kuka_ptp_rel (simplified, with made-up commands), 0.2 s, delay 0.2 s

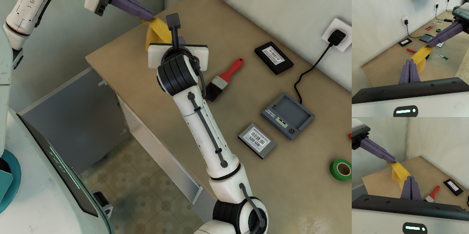R joints 68 8 -58 101 41 -72 -149, 548 145 1123, 58 61 -54, 73 -69 0, 2. L joints 31 50 2 108 -97 79 -18, 548 277 1124, 61 -58 -53, -69 -73 1, 2. Torso joints 398. Camera 206 -214 1640, 32 33 -89, 75 -66 2

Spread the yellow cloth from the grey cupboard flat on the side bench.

R: PTP_REL {A1 0.10, A2 -2.27, A3 -0.71, A4 -8.71, A5 0.83, A6 4.97, A7 -3.59}
R: GRIP(0.0)
L: PTP_REL {A1 2.48, A2 -2.55, A3 -3.20, A4 -6.75, A5 -2.35, A6 -2.40, A7 -3.38}
L: GRIP(1.6)
